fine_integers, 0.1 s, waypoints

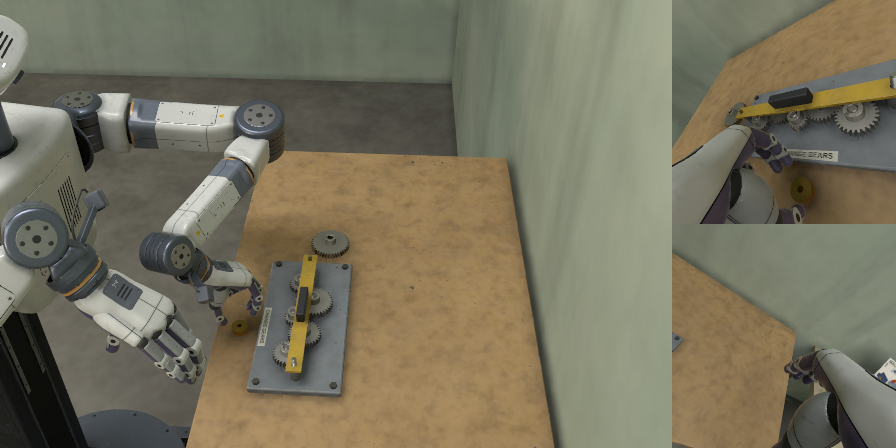R 456 -298 358, 0 0 -100, 100 0 0, 96, tips 15 -12 123, 21 106 124, 4 106 125, -13 107 122, -28 104 102. L 413 58 53, 0 0 -100, -69 -73 0, 43, tips 15 -17 124, 24 -76 126, 6 -76 125, -10 -40 66, -21 -39 59. Camera 840 -865 1105, -19 74 -64, 97 23 -1
45556,-29805,35780,22212,22216,0,9600,1496,-1204,12306,2111,10565,12424,396,10633,12532,-1253,10668,12163,-2809,10438,10222,41293,5797,5270,29177,-11597,15,4325,1491,-1742,12396,2404,-7576,12556,646,-7559,12502,-963,-3996,6599,-2143,-3890,5938

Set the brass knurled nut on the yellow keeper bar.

45568,-29830,35742,22199,22231,1,9600,1492,-1200,12307,2112,10562,12425,393,10631,12533,-1256,10666,12164,-2810,10436,10223,41298,5765,2770,29180,-11776,20,4274,1498,-1801,12399,2403,-7552,12555,639,-7527,12493,-967,-3992,6535,-2144,-3931,5921
